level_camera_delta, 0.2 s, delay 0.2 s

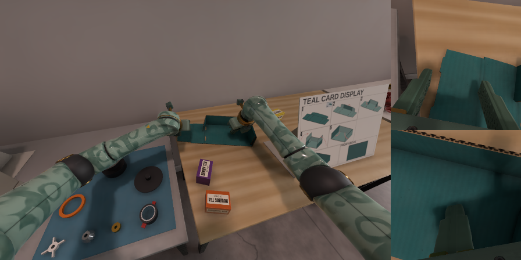R 192 459 479, -14 93 34, 93 0 37, 0. L -67 438 493, 14 70 71, 99 -12 -8, 61. Base. Head 9 43. Camera 476, 0 68 73, 100 0 0

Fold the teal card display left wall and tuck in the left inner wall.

R503509500499500499500 L503522501500500500500 B500500500 E500500
